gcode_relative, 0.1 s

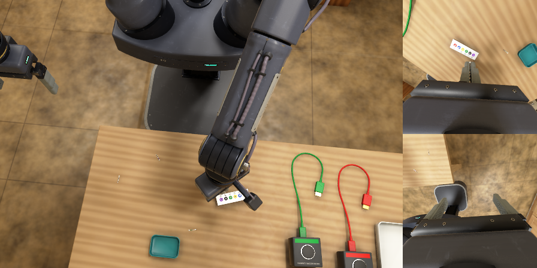R 398 -320 1034, 0 0 -100, 0 -100 0, 110. L 543 120 876, 5 6 -100, 66 -75 -1, 2. Camera 709 87 1672, -35 -4 -94, -10 99 0

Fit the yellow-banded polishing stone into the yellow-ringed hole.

T2 G91 G1 X-1.0 Y6.9 Z-3.4 A4.1 B-4.3 C-1.2 S0.0
